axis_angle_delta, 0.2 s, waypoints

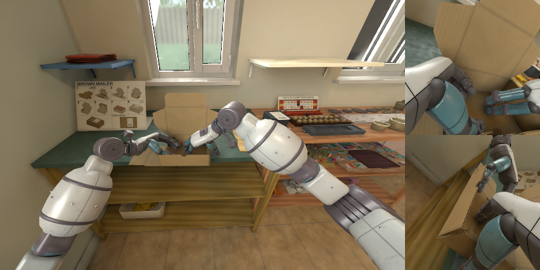R 777 -35 23, 35 -9 -93, 12 99 -5, 116, tips 21 -10 153, 26 128 154, 6 126 154. L 781 100 39, -3 -84 -54, -100 4 -1, 54, tips 22 -21 153, 30 -95 155, 6 -95 155. Base. Head -3 33. Camera 264 -5 445, 84 -4 -53, -5 -100 0

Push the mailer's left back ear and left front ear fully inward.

right position: 0.3 -0.4 -2.3; rotation: -0.97 0.22 -0.09 5.7; gripper: 10.2; thumb: 0.0 0.0 -0.1; index: 1.0 -1.0 0.2; middle: 0.0 0.0 0.0
left position: 0.1 1.9 -0.3; rotation: -0.13 0.84 -0.53 0.3; gripper: 5.5; thumb: 0.0 0.1 0.1; index: -0.1 0.0 0.0; middle: 0.0 -0.1 0.0
base: 0.0 0.0 0.0
head: 0.1 0.2
